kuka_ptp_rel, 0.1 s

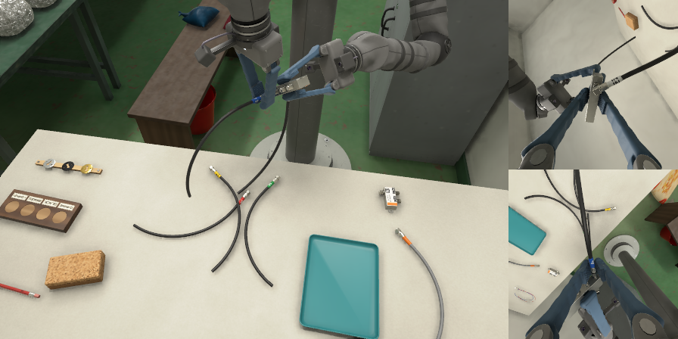R joints 87 6 -59 45 130 -144 -45, 662 -77 261, -10 8 -99, -65 -76 1, 6. L joints 30 19 -38 107 24 -23 71, 647 -28 282, 75 -65 14, 51 43 -74, 16. Camera 1228 13 753, -61 -13 -78, -16 99 -4

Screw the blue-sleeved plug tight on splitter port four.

R: PTP_REL {A1 0.01, A2 -0.07, A3 -0.01, A4 -0.04, A5 -0.01, A6 0.02, A7 0.02}
R: GRIP(7.1)
L: PTP_REL {A1 1.43, A2 1.22, A3 -2.56, A4 0.65, A5 -5.37, A6 -0.22, A7 -5.53}
L: GRIP(0.2)
